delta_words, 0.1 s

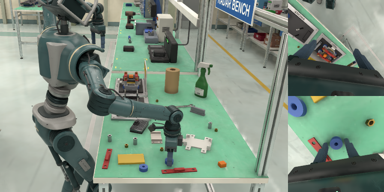R 132 750 1103, 0 100 0, 10 0 100, 49. L -261 457 1856, 0 100 0, -56 0 83, 110. Base. Camera 1619, 1 39 92, 100 -3 0

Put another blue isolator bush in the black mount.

R right 0 tipaway 0 L right 0
